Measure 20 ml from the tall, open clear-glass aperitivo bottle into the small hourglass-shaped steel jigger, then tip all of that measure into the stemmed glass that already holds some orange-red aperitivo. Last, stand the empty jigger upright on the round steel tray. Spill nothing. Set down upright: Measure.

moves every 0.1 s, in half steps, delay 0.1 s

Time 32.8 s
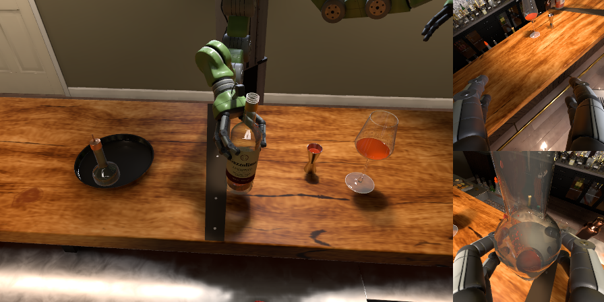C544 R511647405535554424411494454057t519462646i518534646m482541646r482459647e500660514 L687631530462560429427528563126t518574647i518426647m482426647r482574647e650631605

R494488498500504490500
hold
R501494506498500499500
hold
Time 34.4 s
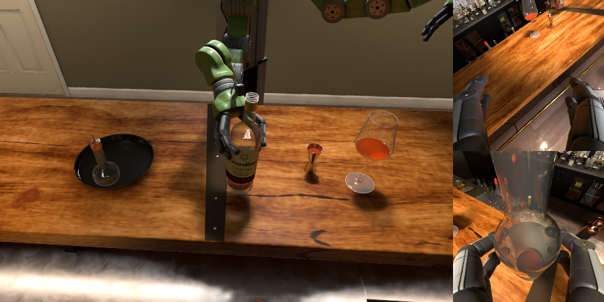C544 R513647407533556424413487452057t519462646i518534646m482541646r482459647e501660514 L687631530462560429427528563126t518574647i518426647m482426647r482574647e650631605

R524510529499488536500
R523508530499488536500
R523512530499486536500
R522510528499486536500
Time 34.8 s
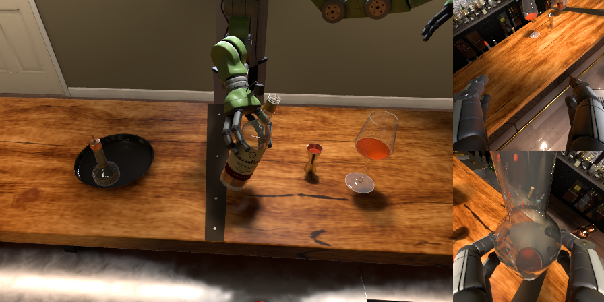C544 R517651412524563426424465446057t519462646i518534646m482541646r482459647e505662516 L687631530462560429427528563126t518574647i518426647m482426647r482574647e650631605

R522510528499488536500
R523508530499488536500
R523510530499488536500
R523510530499488536500
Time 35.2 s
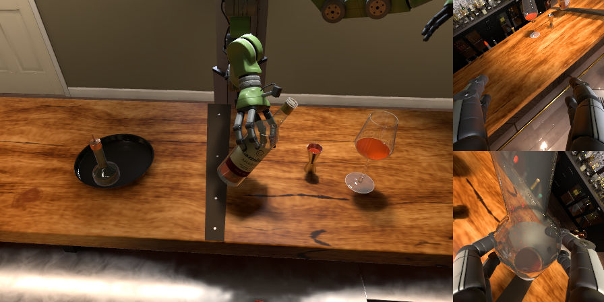C544 R522654417513568428441447439057t519462646i518534646m482540646r482459647e511664519 L687631530462560429427528563126t518574647i518426647m482426647r482574647e650631605

R521512529501488537500
R519512525498490538500
R515516520498492538500
R511520515496494537500
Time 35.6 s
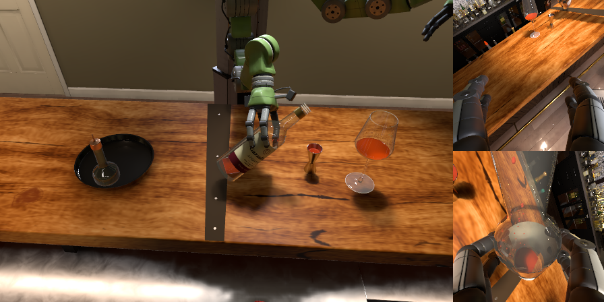C544 R526658422501569428461433436057t519462646i518534646m482540646r482459647e516667522 L687631531462560429427528563126t518574647i518426647m482426647r482574647e650631605

R506522512496496537500
R501526508495498535500
R499522504493500534500
R499518504493500531500
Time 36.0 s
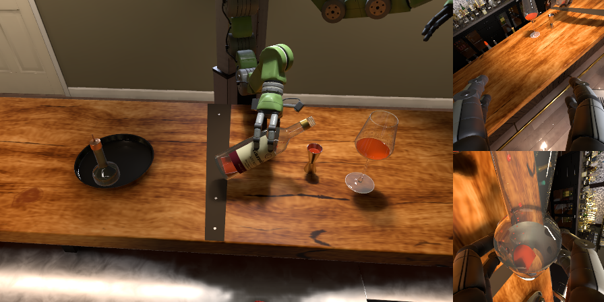C544 R527664423485565426481424437057t519462646i518534646m482540646r482458647e520672526 L687631531462560429427528563126t518574647i518426647m482426647r482574647e650631605

R501510506494500530500
R501504506493500527500
R501498506494500525500
R499494504496500524500
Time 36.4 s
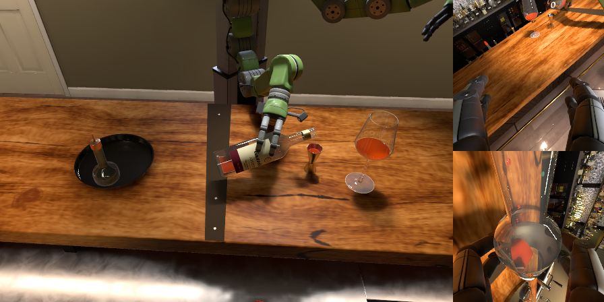C544 R526666423473558423497420441057t519462646i518534646m482540646r482458647e523676530 L687631531462560429427528563126t518574647i518426647m482426647r482574647e650631605

R499492504495500521500
R499492504496500517500
R499488504496500512500
R499486504496500512500
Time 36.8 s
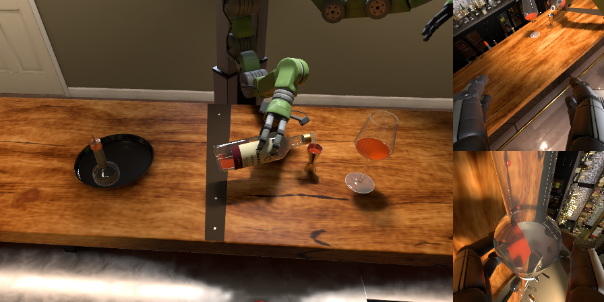C544 R526665423466552421508418443057t519462646i518534646m482540646r482458647e525678531 L687631531462560429427528563126t518574647i518426647m482426647r482574647e650631605

R499486504496500512500
R500486503498500510500
R500484503498500510500
R499486504498500510500
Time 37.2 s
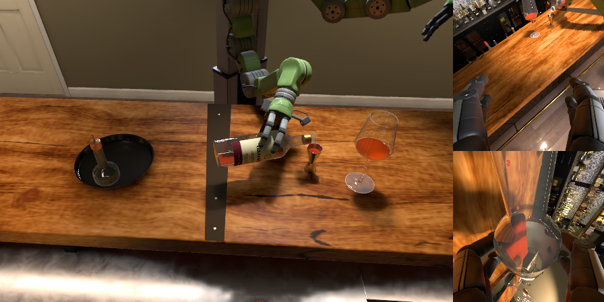C544 R526663423462548421514418444057t519462646i518534646m482540646r482458647e526678532 L687631531462560429427528563126t518574647i518426647m482426647r482574647e650631605

R499486504498500510500
R499486504498500510500
R499486504498500510500
R499488504499500509500
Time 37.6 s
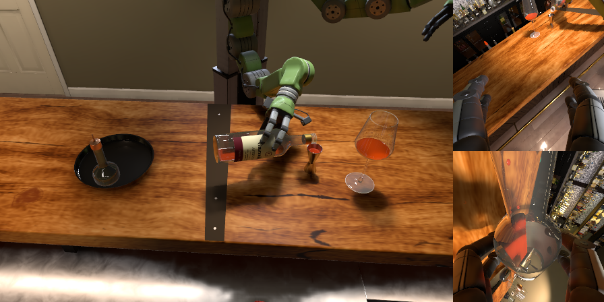C544 R526661423459544420519419445057t519462646i518534646m482540646r482458647e527678532 L687631531462560429427528563126t518574647i518426647m482426647r482574647e650631605

R499488504499500509500
R499488504
R499490504498500506500
hold
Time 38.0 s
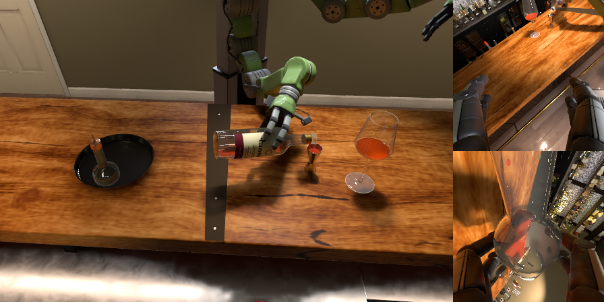C544 R526659423457541420524419446057t519462646i518534646m482540646r482459647e527678532 L687631531462560429427528563126t518574647i518426647m482426647r482574647e650631605

Re505506489
hold
hold
hold
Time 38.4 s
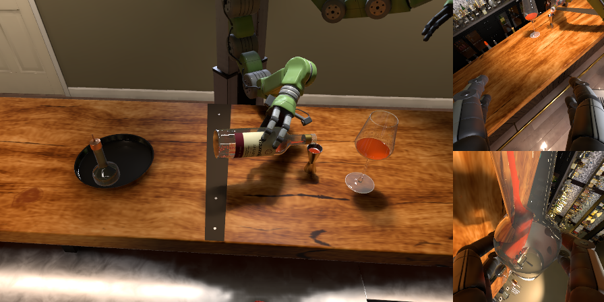C544 R527659423457541420524419446057t519462646i518534646m482540646r482459647e527678531 L687631531462560429427528563126t518574647i518426647m482426647r482574647e650631605

hold
hold
hold
hold
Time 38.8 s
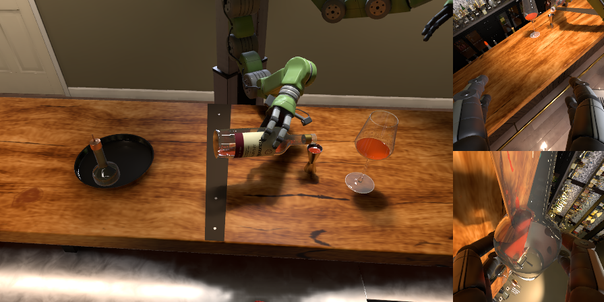C544 R526659423457541420524419446057t519462646i518534646m482540646r482458647e527678531 L687631531462560429427528563126t518574647i518426647m482426647r482574647e650631605

hold
hold
R499496504500500500500
R499500504501500496500
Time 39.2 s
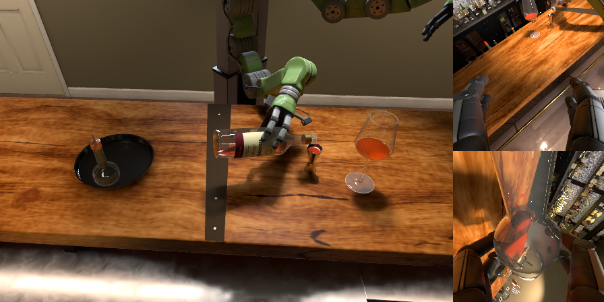C544 R527659423457541420524419446057t519462646i518534646m482540646r482459647e527678531 L687631531462560429427528563126t518574647i518426647m482426647r482574647e650631605

R498506503501500491500
R498510503502500487500
R498512503503500485500
R498512503503500485500
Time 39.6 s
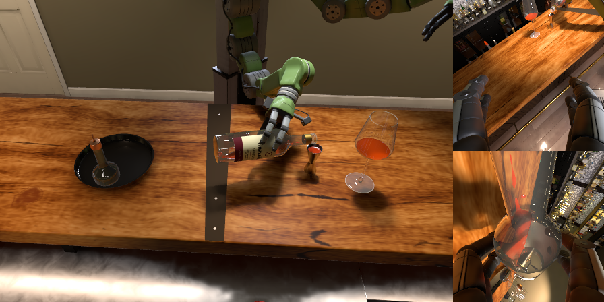C544 R527662423460545420517418445057t519462646i518534646m482540646r482458647e527678531 L687631531462560429427528563126t518574647i518426647m482426647r482574647e650631605

R497514505503500485500
R497512505503500485500
R498508503504500483500
R498502503505500479500
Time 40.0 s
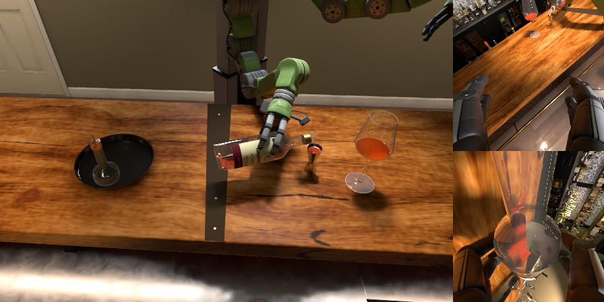C544 R526665423466552421508418443057t519462646i518534646m482540646r482458647e525678531 L687631531462560429427528563126t518574647i518426647m482426647r482574647e650631605

R498498503504500476500
R498492503506500475500
R497486505506500470500
R498476503507500469500e488482475
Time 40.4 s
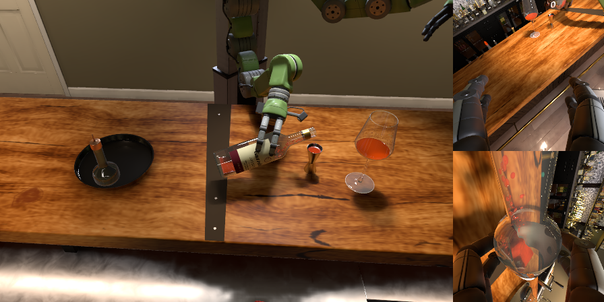C544 R527666423477560424492421440057t519462646i518534646m482540646r482458647e523677529 L687631531462560429427528563126t518574647i518426647m482426647r482574647e650631605

R498470503507500466500e486478471
R497464500507502466500e483476469
R496464499507502466500
R491466496505504465500
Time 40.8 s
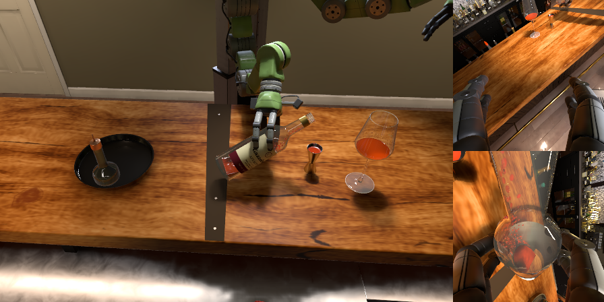C544 R527661423493568427472428436057t519462646i518534646m482540646r482458647e520672524 L687631531462560429427528563126t518574647i518426647m482426647r482574647e650631605

R484470491502506465500
R479474485501510464500
R477476481500512466500
R477478481500512466500
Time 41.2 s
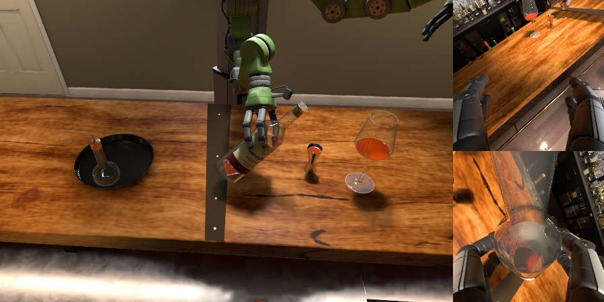C544 R523656419509569428448442438057t519462646i518534646m482540646r482459647e513666519 L687631531462560429427528563126t518574647i518426647m482426647r482574647e650631605

R478478480500512466500
R477480481500512466500
R477478481500512466500
R477478481500512466500
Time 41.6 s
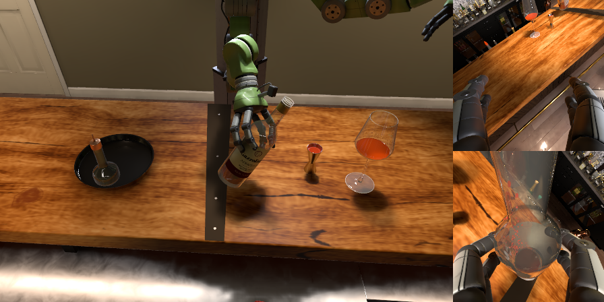C544 R520653415519566427431456442057t519462646i518534646m482540646r482459647e509664517 L687631530462560429427528563126t518574647i518426647m482426647r482574647e650631605

R477480481500512466500
R477480481500512466500
R478480482500512468500
R486484492499508480500
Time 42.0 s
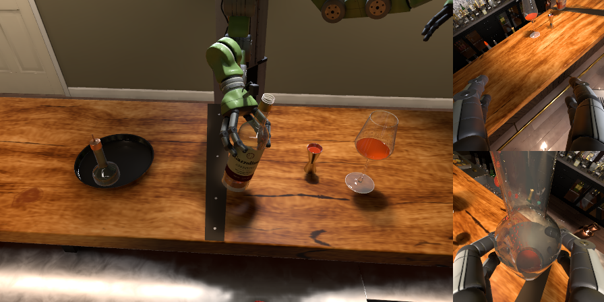C544 R515649409530560425416479449057t519462646i518534646m482541646r482459647e503661514 L687631530462560429427528563126t518574647i518426647m482426647r482574647e650631605

hold
hold
R501494506
hold
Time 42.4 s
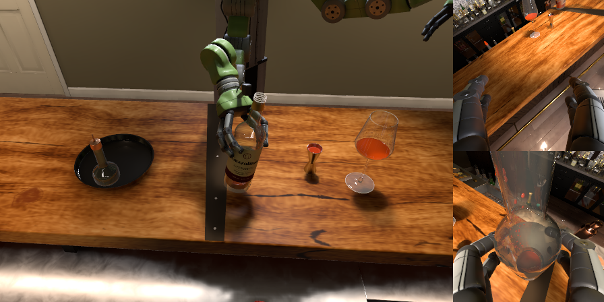C544 R514648408531558425415481451057t519462646i518534646m482541646r482459647e502661514 L687631530462560429427528563126t518574647i518426647m482426647r482574647e650631605

hold
hold
R491488496500506486500
R482482487501510474500
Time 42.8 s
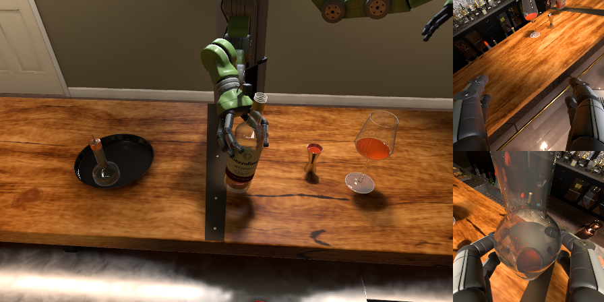C544 R514648408531558425415482451057t519462646i518534646m482541646r482459647e502661514 L687631530462560429427528563126t518574647i518426647m482426647r482574647e650631605

R480482486499510473500
R485486490500506478500
R492490497499504487500
hold
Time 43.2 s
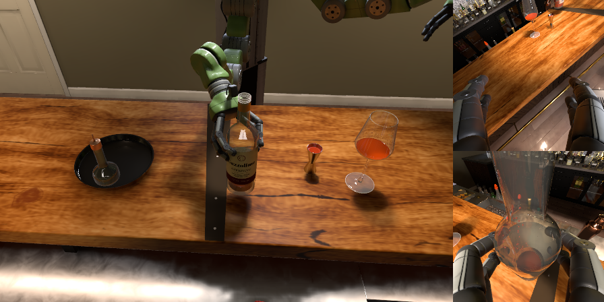C544 R511646404537553423410498456057t519462646i518534646m482541646r482459647e499660513 L687631530462560429427528563126t518574647i518426647m482426647r482574647e650631605

hold
hold
hold
hold
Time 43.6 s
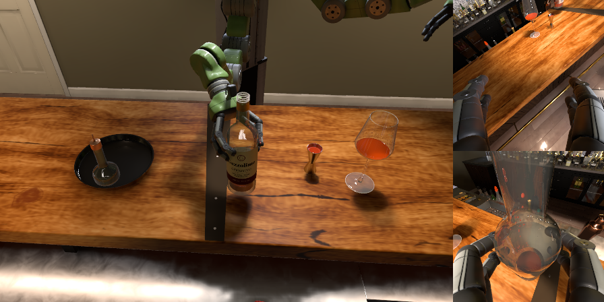C544 R511646404536552423410499457057t519462646i518534646m482541646r482459647e499660513 L687631530462560429427528563126t518574647i518426647m482426647r482574647e650631605

R501494506
hold
hold
hold
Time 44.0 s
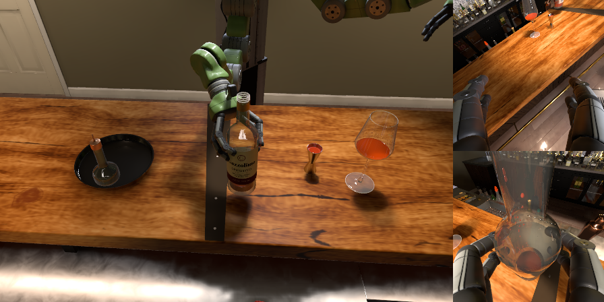C544 R511646404536552423410499457057t519462646i518534646m482541646r482459647e499660513 L687631530462560429427528563126t518574647i518426647m482426647r482574647e650631605

R518496510500506500500
R538498512500512500500
R562498516502518501500
R580498519502524501500
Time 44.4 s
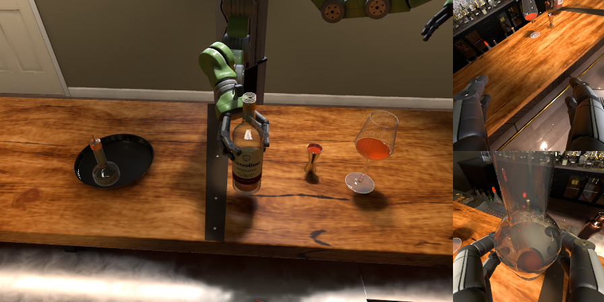C544 R516646405532552421408499462057t519462646i518534646m482541646r482459647e502662514 L687631530462560429427528563126t518574647i518426647m482426647r482574647e650631605

R590502521502528501500
R586508521502526501500
R558524518502518501500
R526536511500508500500
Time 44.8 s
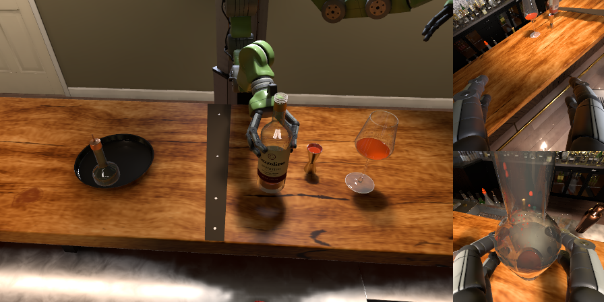C544 R533649408517554417402498479057t519462646i518534646m482541646r482459647e514665518 L688631531462560429427528563126t518574647i518426647m482426647r482574647e650631605

R505538506
R498526503
R497516505500500500500
R499510504
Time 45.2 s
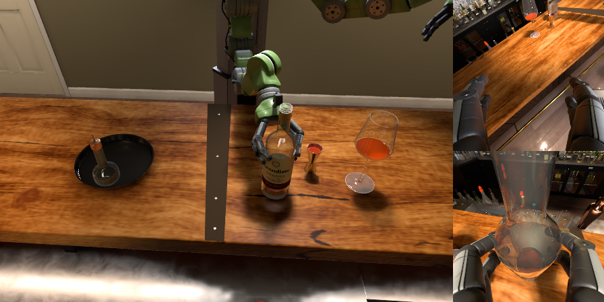C544 R535656408515554417402499481057t519462646i518534646m482541646r482459647e516669522 L687631530462560429427528563126t518574647i518426647m482426647r482574647e650631605

hold
R501498506
hold
hold
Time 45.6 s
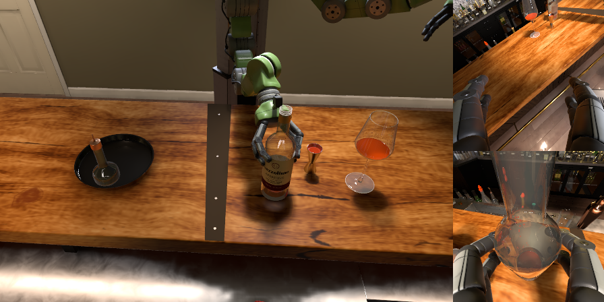C544 R535657409515554417402498481057t519462646i518534646m482541646r482459647e516670522 L687631531462560429427528563126t518574647i518426647m482426647r482574647e650631605

R499500502t500523495i500469490m500466492r500534492
Rt500508499i500489498m500488499r500512499
Rt500499500i500500501m500501500r500499500
R499498504t500499500i500501500m500501500r500499500
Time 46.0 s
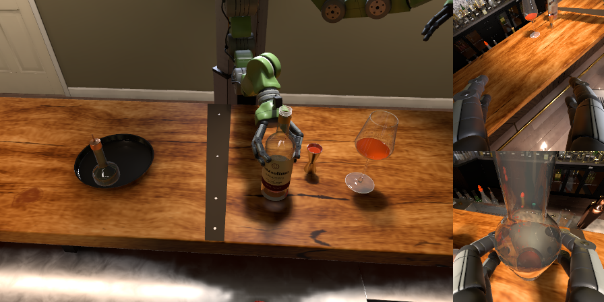C544 R535658408515554417402498481058t519461646i518536646m482542646r482458647e516670522 L687631531462560429427528563126t518574647i518426647m482426647r482574647e650631605

Rt500498500i500501500m500501500r500498500
Rt500498500i500501499m500501500r500498500
Rt500494500i500505500m500504500r500495500
Rt500490500i500515499m500511500r500490500
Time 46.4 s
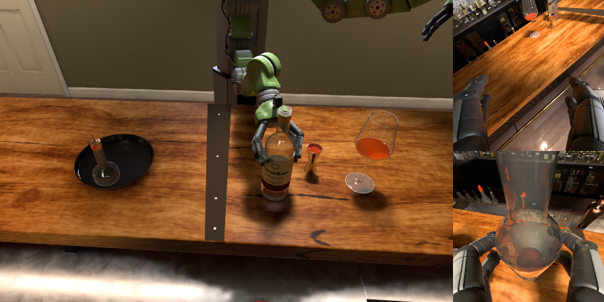C544 R535658408515554417402498481064t519459646i518539647m482544646r482456647e516669522 L687631531462560429427528563126t518574647i518426647m482426647r482574647e650631605

Rt500485500i500523499m500517500r500485500
Ri500517499m500511500r500490500
Ri500507500m500504500r500495500
hold
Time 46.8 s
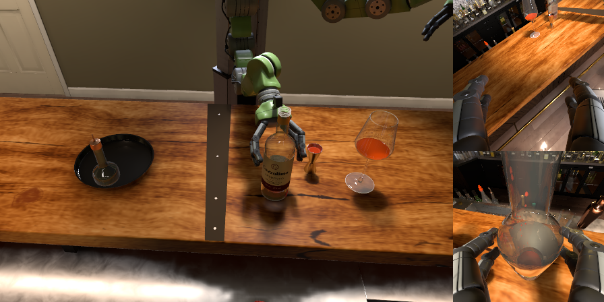C544 R535657409515554417402498481099t519444646i518559646m482558647r482443647e516670522 L687631531462560429427528563126t518574647i518426647m482426647r482574647e650631605

hold
Ri500499500
R498496506i500499500
R495488518
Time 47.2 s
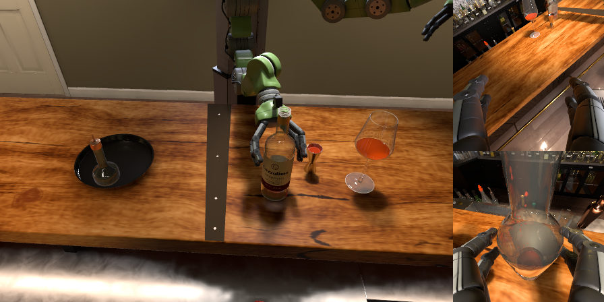C544 R535658409515554417402498481098t519443646i518557646m482557647r482443647e516670522 L687631531462560429427528563126t518574647i518426647m482426647r482574647e650631605

R494478533
R491468548e497506515
R490464559e497506518
R496468568503498500500e498504523
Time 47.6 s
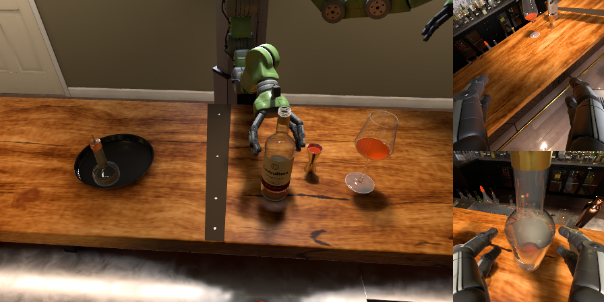C544 R534653416515553417402498481098t519443646i518557646m482557647r482443647e516670525 L687631531462560429427528563126t518574647i518426647m482426647r482574647e650631605

R507478573504496501500e503502527
R528504571510492502500
R548530568515490503500
R560544564517486504500
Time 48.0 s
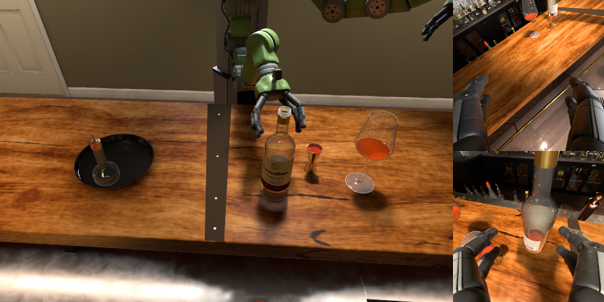C544 R537651431518557420403498478098t519443646i518557646m482557647r482443647e516672531 L687631531462560429427528563126t518574647i518426647m482426647r482574647e650631605

R561548562517486504500
R560548561518486503500
R558544557516488501500
R547536548513488502500
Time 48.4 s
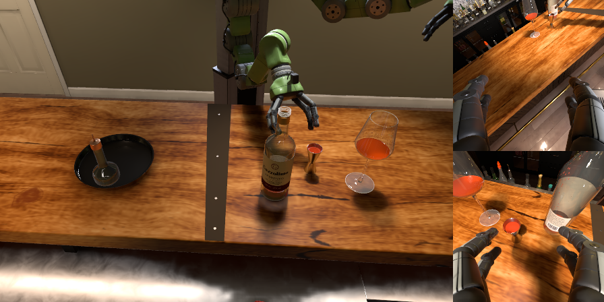C544 R550661443523566429405499468098t519443646i518557646m482557647r482443647e519674539 L688631531462560429427528563126t518574647i518426647m482426647r482574647e650631604

R534526536510492502500
R515516520
R504506508503498500500
hold
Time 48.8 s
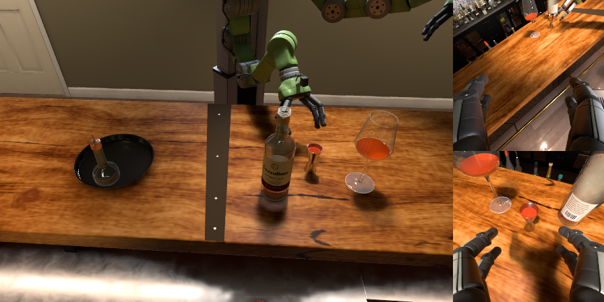C544 R557666450525570434407499464098t519443646i518557646m482557647r482443647e520675543 L688631531462560429427528563126t518574647i518426647m482426647r482574647e650631605

hold
R497498500
hold
R497498500
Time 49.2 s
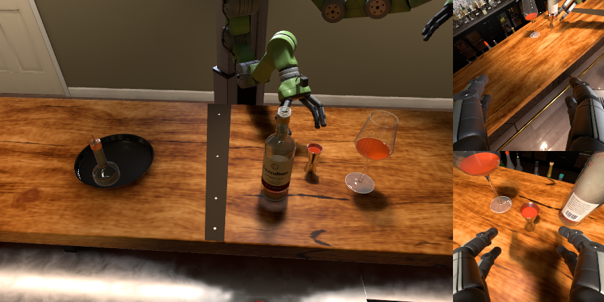C544 R557666450526571434407500464098t519443646i518557646m482557647r482443647e520675543 L687631531462560429427528563126t518574647i518426647m482426647r482574647e650631605

R497500498
hold
R496500499
hold
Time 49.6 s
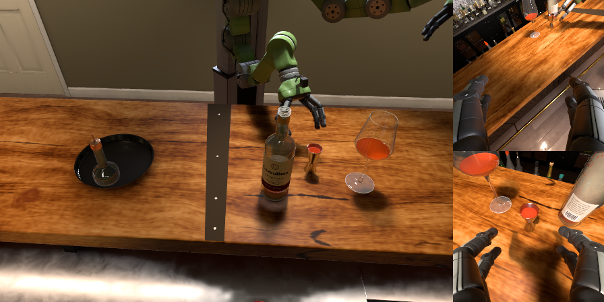C544 R557667449526571434407500464098t519443646i518557646m482557647r482443647e520675543 L687631531462560429427528563126t518574647i518426647m482426647r482574647e650631605

hold
R500512493t500504500i500496500m500496500r500503499
R503528482t500510500i500490500m500490500r500508499
R505544472t500512500i500487500m500488500r500511500
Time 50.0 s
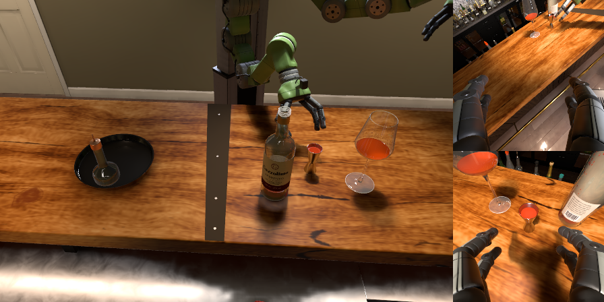C544 R557668448526571434407500464095t519445646i518555646m482556647r482444647e520675543 L687631531462560429427528563126t518574647i518426647m482426647r482574647e650631605

R508550464i500488500m500488500r500513500
R510550461t500505500i500488500m500488500r500513500
R512542462t500503500i500488500m500488500r500512500
R511532471t500505500i500488500m500488500r500512500
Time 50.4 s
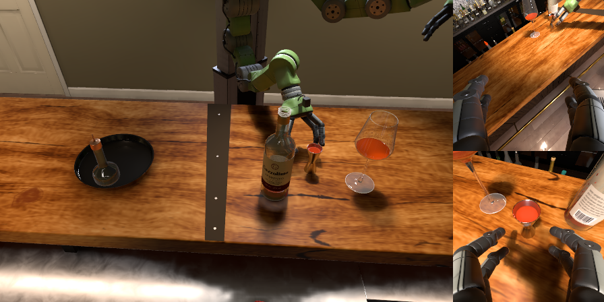C544 R559679440525571434407500464069t519455646i518541646m482541647r482459646e521678541 L688631531462560429427528563126t518574647i518426647m482426647r482574647e650631605

R507522480t500507500i500489500m500488500r500512500e506510487 Le501496498
R504516488t500510500i500495500m500495500r500505500
R503512492t500512500i500495500m500495500r500505500
R502504494t500502500m500496499r500503499
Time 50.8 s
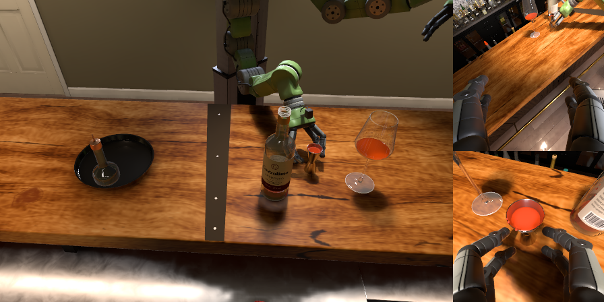C544 R561684436526571434407500464050t519464646i518530647m482530647r482470647e521680539 L687631531462560429427528563126t518574647i518426647m482426647r482574647e650631605

Rt500506499i500486497m500486497r500514497
Rt500503500i500499500m500499500r500501500
R498498503t500505500i500495499m500496500r500504500
Rt500512498i500489497m500489497r500511497
